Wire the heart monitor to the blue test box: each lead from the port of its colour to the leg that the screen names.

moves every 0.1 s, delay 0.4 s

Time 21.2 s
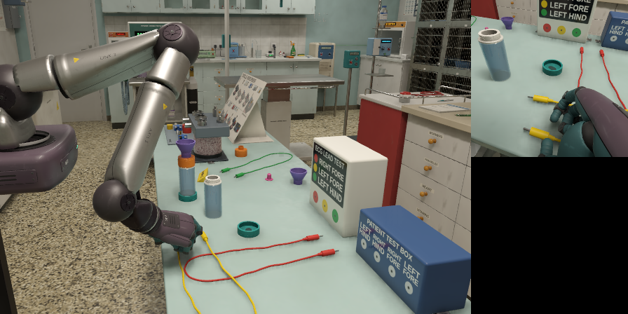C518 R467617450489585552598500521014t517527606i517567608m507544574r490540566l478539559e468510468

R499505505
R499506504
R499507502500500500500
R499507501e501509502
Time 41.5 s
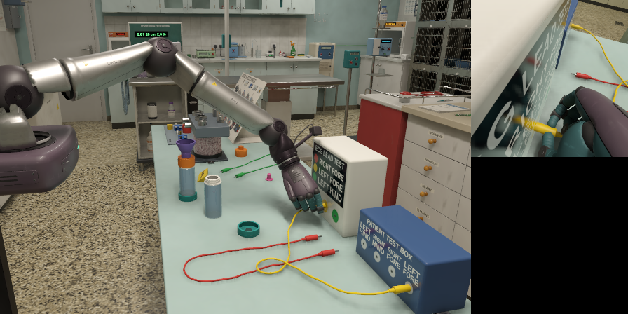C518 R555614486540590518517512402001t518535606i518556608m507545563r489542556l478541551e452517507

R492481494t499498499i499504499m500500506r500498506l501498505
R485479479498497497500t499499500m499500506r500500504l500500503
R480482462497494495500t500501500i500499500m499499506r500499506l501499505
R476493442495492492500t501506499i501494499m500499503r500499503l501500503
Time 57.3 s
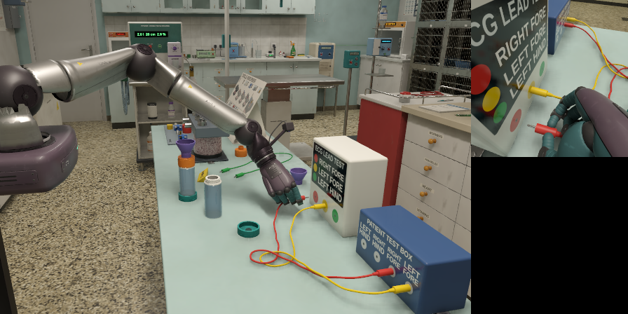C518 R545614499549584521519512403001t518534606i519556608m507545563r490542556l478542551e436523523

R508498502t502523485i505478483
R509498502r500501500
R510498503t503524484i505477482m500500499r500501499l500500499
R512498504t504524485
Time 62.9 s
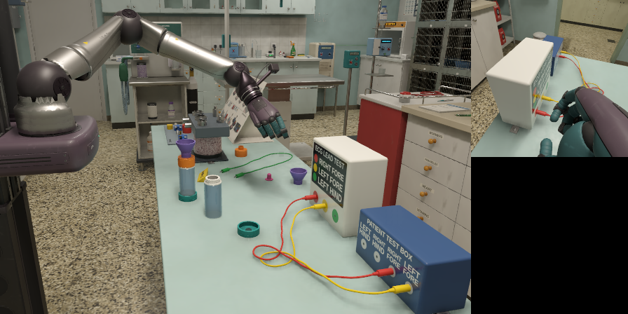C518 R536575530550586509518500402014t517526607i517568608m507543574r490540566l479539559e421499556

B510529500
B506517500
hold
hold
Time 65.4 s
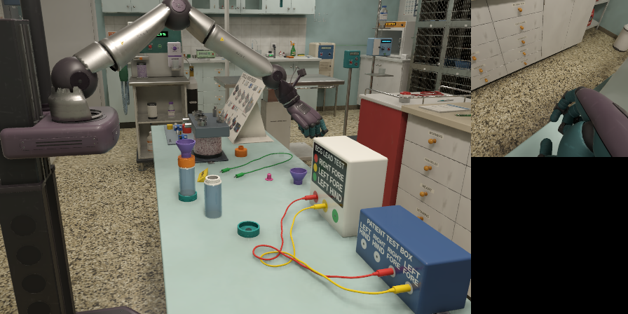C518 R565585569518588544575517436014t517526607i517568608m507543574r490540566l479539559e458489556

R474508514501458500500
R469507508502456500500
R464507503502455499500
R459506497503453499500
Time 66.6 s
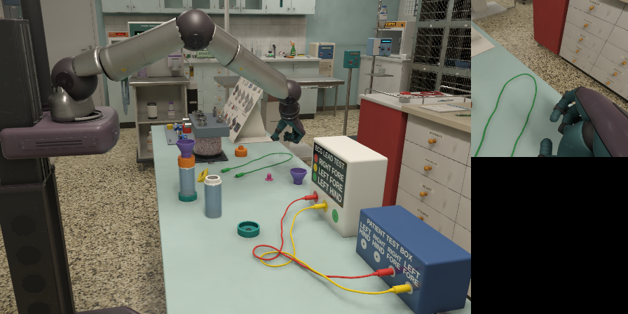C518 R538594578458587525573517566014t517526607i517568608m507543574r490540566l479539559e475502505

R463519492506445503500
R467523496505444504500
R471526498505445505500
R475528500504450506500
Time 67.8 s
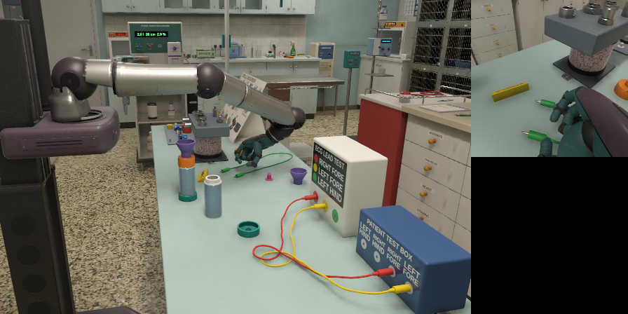C518 R507613569462585463431501573014t517526607i517568608m507543574r490540566l479539559e480535528

R496507496
R494513493500499500500t500501500i500499500
R494518492t500503499i500497499r500500499
R495516494t500505500i500495500r500499500
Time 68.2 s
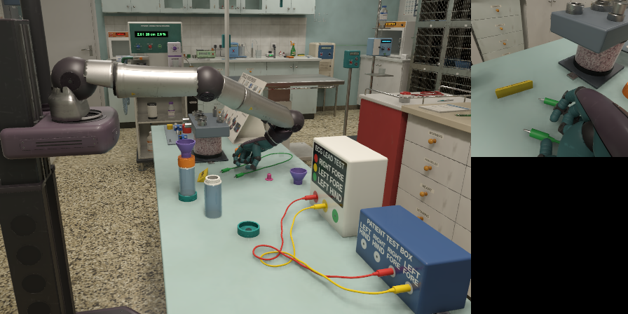C518 R506615568462584462429500570014t517526607i517568608m507543574r490540566l479539559e479537529

R497512497i500495500r500499500
R498507498i500495500r500500501
R498504499i501495500r500501500
R499502499t500502500i501495500
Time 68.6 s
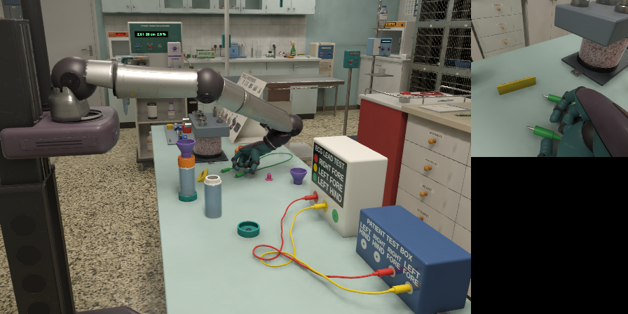C518 R505619567463584461428500569012t517528606i517566608m507543574r490540566l479539559e479538528

Rt500502500i500496500
Rt500503500i500497500
Rt500500499i500498499
Rt500504498i501495498m500500499r500500498l500500499
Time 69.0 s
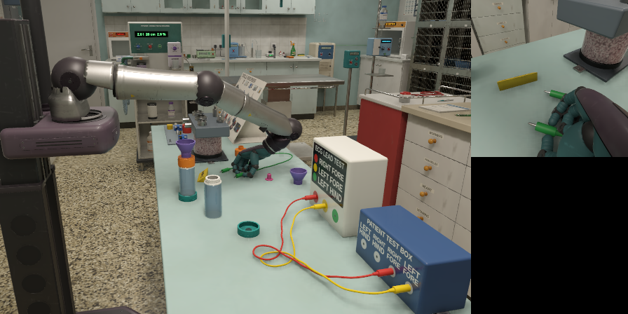C518 R505622567463584461428500569005t517532607i518560608m507543574r490540566l479539559e479540529

Rt501506496i502492496m500500497r500500497l500500497
Rt501504498i501495498l501500497
R499494499500501500500t501506497i501494497m500500497r500500497
R498483499500503500500t501508497i501492496m500500497r500500497l501501498
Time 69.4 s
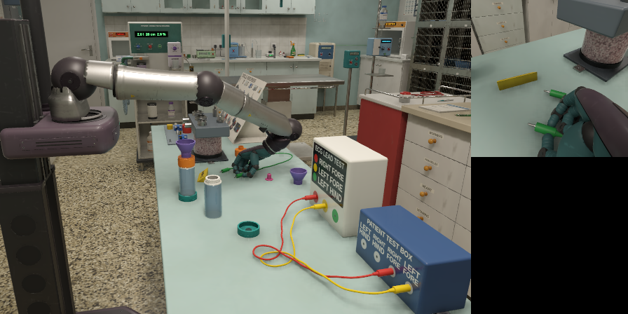C518 R505622567463584461428500569003t517533607i518558608m507543574r490540566l479539559e479540529

R498466500501506500500m500500497l500500498
R497449500501509500500m500500497r500500497l500500498
R496433501501513500500m500500497l500500498e501448463
R495421500501517500500t500507497m500500497r500501497l500501498e496439457
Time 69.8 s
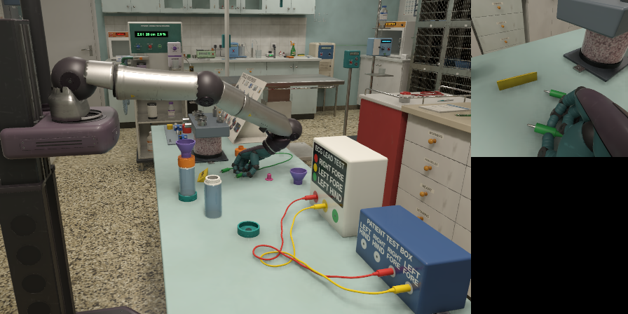C518 R505622567463584461428500570001t518534606i519556608m507543570r490540562l479539556e479540529

R494414499501521500500i501493497m500500497l500501498e492436454
R494410499501523500500m500501498r500501498
R494409498501524500500t501508496i501492496m500501498l500501499
R494409497502524500500t501506497i501494496r499501498l500501499
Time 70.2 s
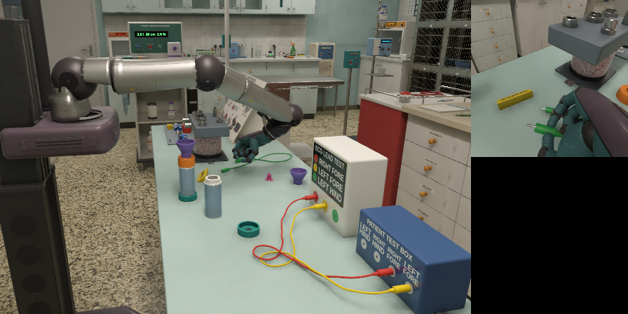C518 R504606567459585466436500577001t518534606i519556608m507543566r490540559l479540553e480529522

R494409495502525500500t501507497i501493496m500501499
R494409494502526500500r499501499
R495409492501527500500t501506497i501494497r500501499
R495409489501528499500t501505497i501495497
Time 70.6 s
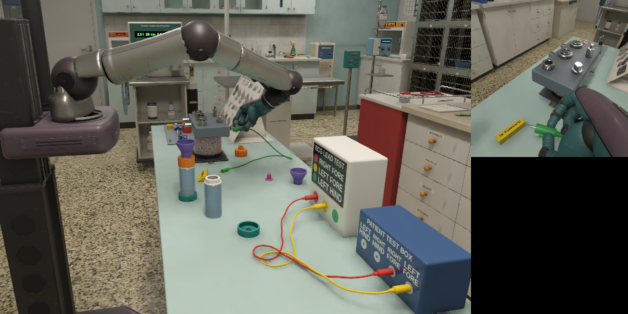C518 R502578568453585478456499590001t517534606i518556608m507544563r490541557l478541552e477507507

R496410485501530499500t501504498r500501500
R496411479501532499500m500500501
R499419468502534499500
R503432452502537499500e432457475
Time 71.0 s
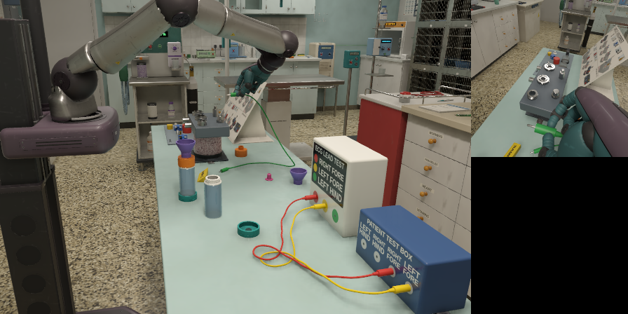C518 R501549566449586493483498599002t517534606i518556608m507545563r490542556l478542551e466487496

R509457436502536498500
R515488425501532498500t500506497i501494497
R519516423501526498500t500505497i501495497m500500499
R522537425500520499500t500505498
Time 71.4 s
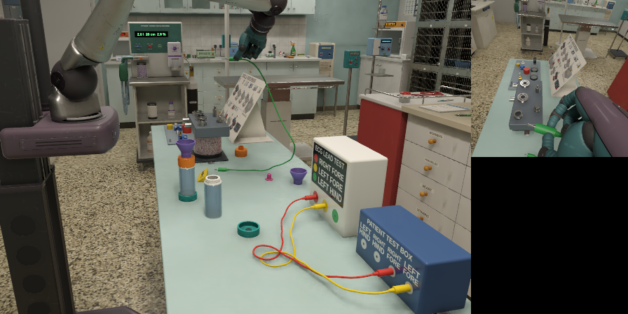C518 R500522560452587512519497598002t518534606i518556608m507545563r490543556l478542551e448469488

R524549429500516499500
R525555433500513499500
R528558436500511499500
R531558439500511499500t501505497i501494497
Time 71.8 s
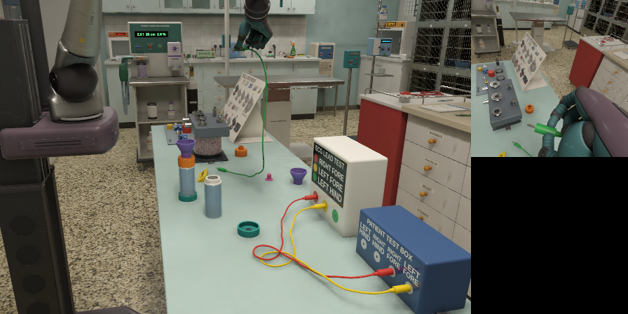C518 R506518538461587529551494586002t517534606i518556608m507545563r490543556l478542551e430461480

R538555441499513500500
R545550443499516500500t501506497
R552544445499523501500t501507497i502493496
R556538446500532501500t501508496i502491495
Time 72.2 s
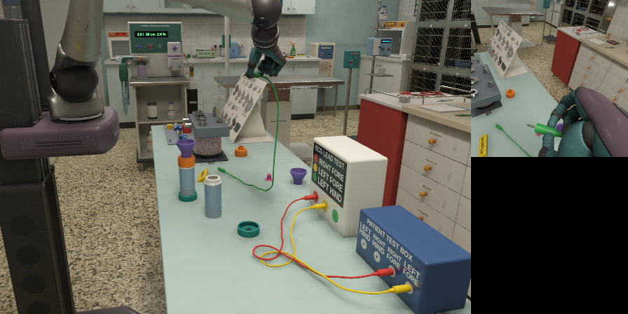C518 R514535517466587535563493577002t517534606i518556608m507545563r490543556l478542551e432467471

R554535447500541502500t501510495
R547536447500548502500i501489494
R536539447500552502500t501511494
R526544446501554501500
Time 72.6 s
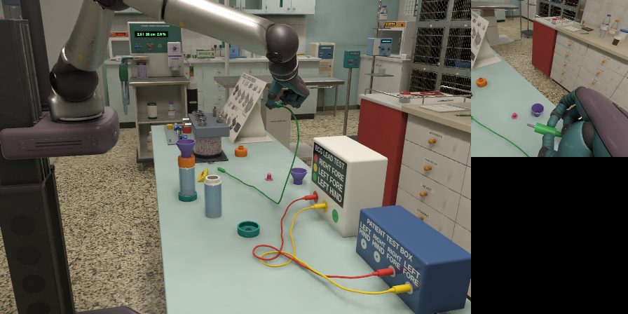C518 R529551499472587541577494564002t518534606i519556608m507545563r490543556l478542551e440479463

R518548446501555501500i502490494
R512552445501555500500t501510495
R508556445501555500500
R505559444501555500500t501509495i502491494
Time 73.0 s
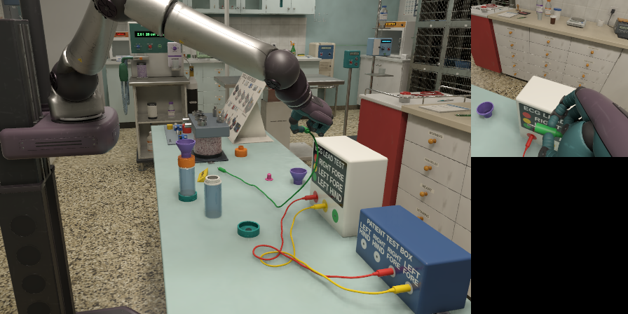C518 R545563482493586550598497519001t517534606i518556608m507545562r490543556l478542551e442485461

R504561445501555500500i502491495
R504562446501554500500t501509496
R504559450501550500500
R504553456500545500500
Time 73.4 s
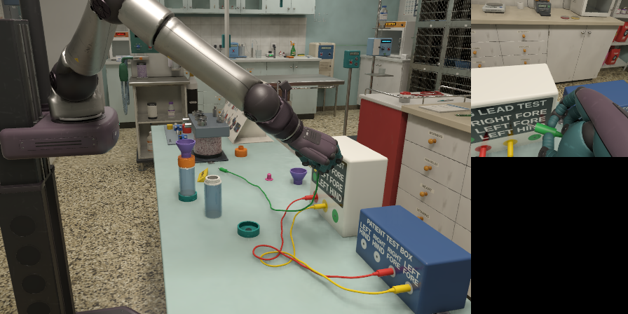C518 R551582462525585546589498454001t517534606i519556608m507545562r490543556l478542551e442487459

R505544465500537500500
R506535474500530500500
R507526481500522499500t501508496
R507519488500516499500i501492495
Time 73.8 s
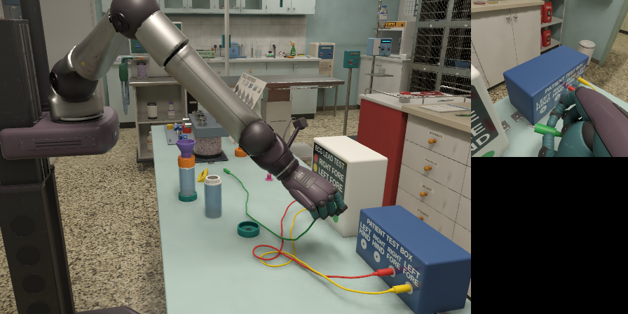C518 R553600447544585530557500418001t518534606i519556608m507545562r490543556l478542551e450493461

R506512493500510500500
Rt501506497i501494496
Rt501503499i501496498
R500500501499501500500t501503498m500500501
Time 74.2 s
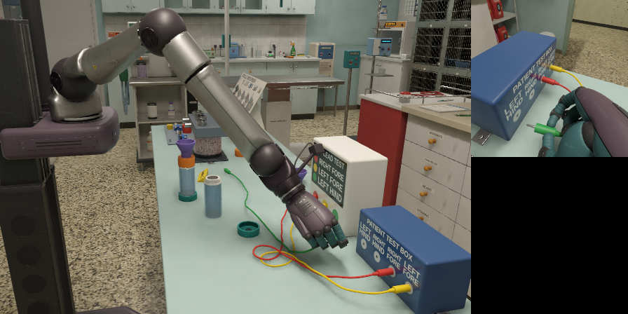C518 R556612437552584514526500403001t518534606i519556608m507545562r490543556l478542551e463504471

Rt501504498r500500501l500500501
hold
Ri500495497
Rr500500499
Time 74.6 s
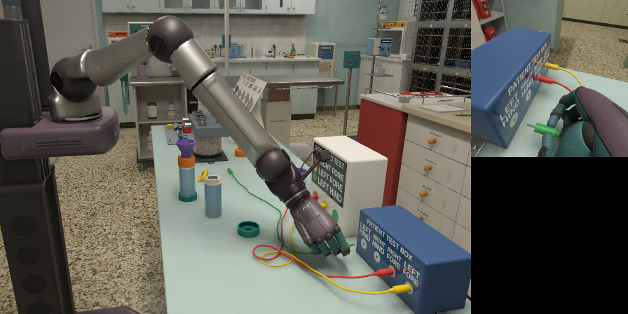C518 R557614436552585512521501402002t518534607i519556608m507545563r490543556l478542551e465506472

hold
R498498501
R498498502
hold
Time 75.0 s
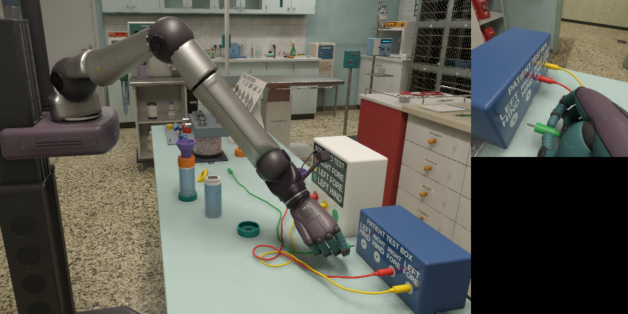C518 R557614436552585511521500402002t518534606i518556608m507545563r490543557l478542552e465506473

hold
R499499501
hold
hold
R505499502500501500500
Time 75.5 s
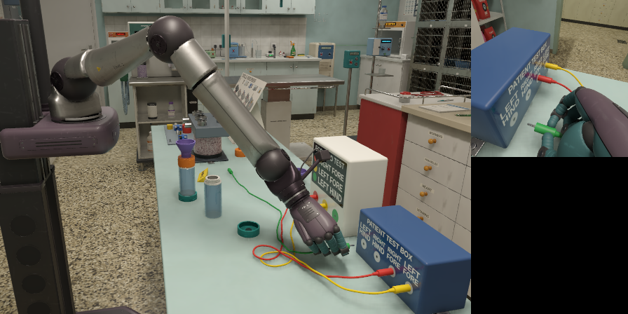C518 R557614436552585511521500402002t518534606i518556608m507545563r490543556l478542552e465506473

R511499503
R514499504500502501500t500505498i501495497m500500499l500500499
R513499504
R511498503
R509498503t500506497i501494496l501500500
R509498503t500510495i502490494m500500501r500500501
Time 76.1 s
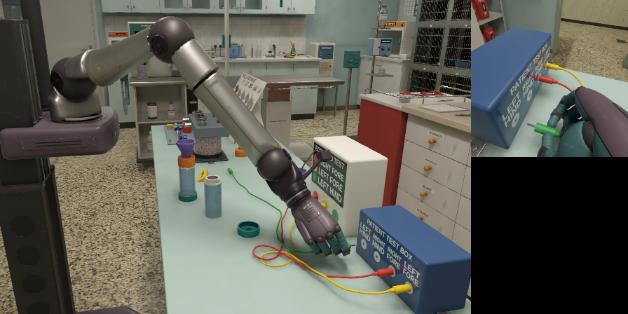C518 R559614436552585511520500402002t518534606i518556608m507545563r490543556l478542552e466507474

R509498504t501511494i502489493
R510498505t501512494i502488493r500501500
R511497507t502514493i503486492r500500499
R512497508t503516491i503484489m500500499
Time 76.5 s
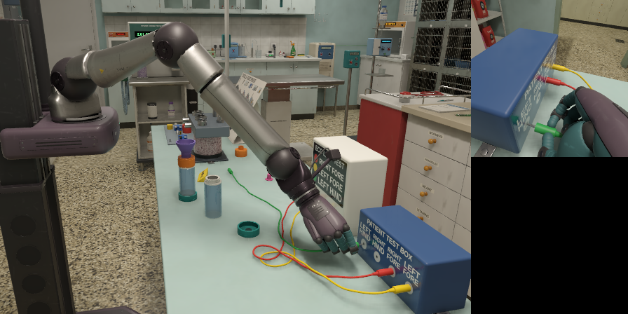C518 R563614437551585510519500402002t518534606i519556608m507545562r490543556l478542551e468509475

R512497510t505518490i501481487
R509498508t505520488i504480485
R508498507500499499500t505522486i505478483
Rt506523485i506477482
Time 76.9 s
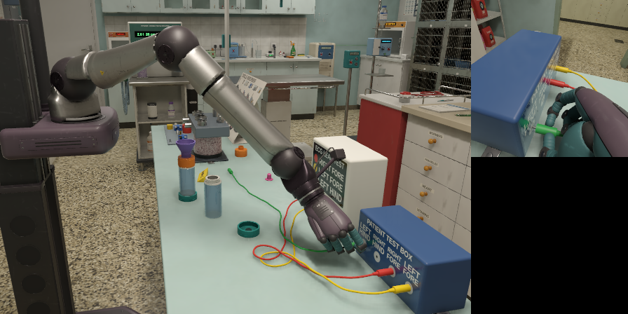C518 R565614437551585510519500402001t516535606i522557609m507545563r490543556l478542551e468511475

Rt507523486
hold
hold
R501498502t504512494i503487492
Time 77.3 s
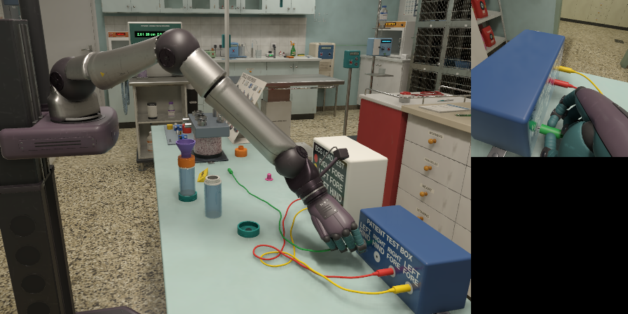C518 R567614438551585510518500402001t515535605i518557609m507545562r490543556l478542551e469513476

R496499500t500500499i500499500
R495499499t500498500i500502500
R494499499500499500500t500496500i500504500
R489500498500498500500
R484499497500498500500
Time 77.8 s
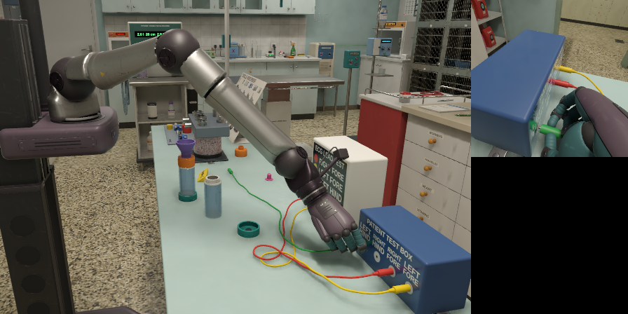C518 R567614438551585510519500402001t515535605i518557609m507545562r490543556l478542551e469512476

R481498496500498500500t500501500
R482498496t501501500i499501499m500499505r500500503l500500503
R487499498t502501501m500499506r500499504l500499503
R492499499t502500501i500501499m500500506r500498507l501498506
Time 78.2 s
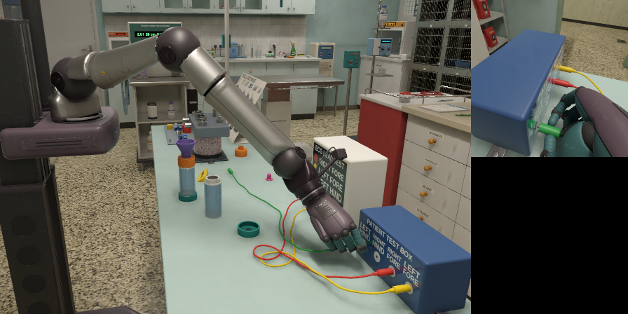C518 R566614438551585511520500402006t515532605i518561609m507545562r490543556l478542551e468511476

Rt502500501m499500506r500499504l500499503
R498499500m499500505r500501503l500500503
Rm500500502r500500502l500500502
Rm500500502
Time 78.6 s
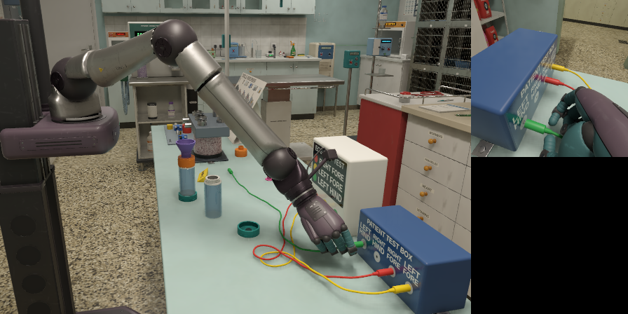C518 R560614437551585512522500402005t515532606i518562608m507544566r490542558l478541553e467507475

Ri500499500
Rt500505500i500495500m500500502r500499502l501499502
Rm500500501
R500499501i500495500
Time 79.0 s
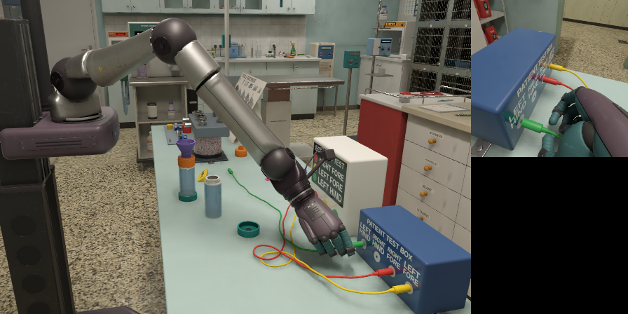C518 R560613437551585512522500402006t517532607i518562608m506544572r490541564l478540558e466507475

Ri501495500
R501499501i501495500
R502499501t500501500i501495500
R504499502t500498499i500499499
R506498504t501502498i501496498m500500499r500500499l500500499
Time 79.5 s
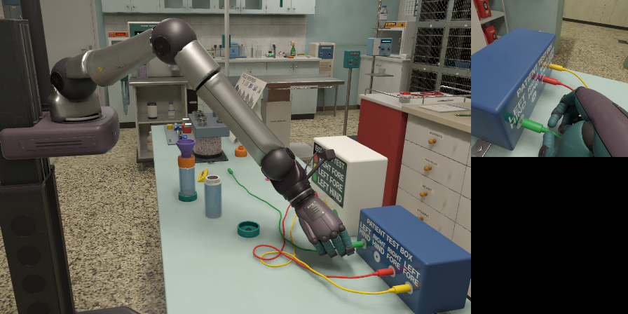C518 R560614437551585512522500402000t517537607i518557608m506544574r490540566l479539560e467507475

R508498506t501505497i501495497m500500497r500500497l500500497
R509497506i501494498
R511497508t501506497i501494497m500500497r500500497l501500497
R511497508t501507497i501493497m500500497r500500497l501501497
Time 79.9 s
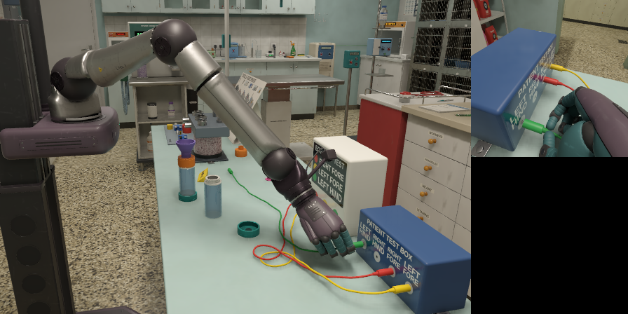C518 R561614437551585512522500402000t517537607i519554608m506544574r490540566l479539560e467508475

Rm500500497
Rm500500497r500500497l500500498
Rm500500497r500500497l500500498
hold
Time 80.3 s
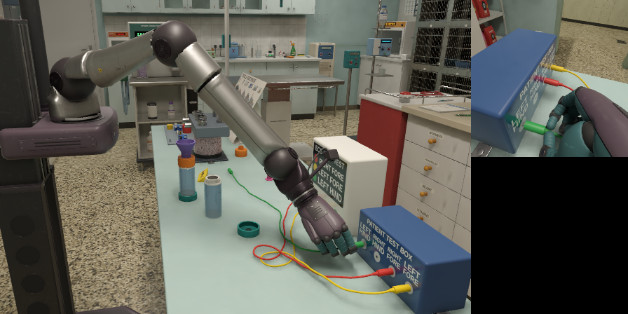C518 R561613436551585511521500402000t517536606i520553607m506544571r490540563l479539557e467509475

Rm500500497r499501498l500501498
R504499505
R499499501
R496499499m500501498r500501499l500501499
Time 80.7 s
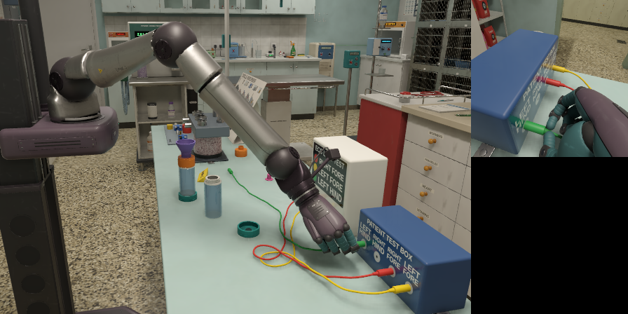C518 R562613437551585511520500402000t517536606i520553607m506544567r491540559l479539554e467509475

hold
hold
Rr500501499l500501499
hold
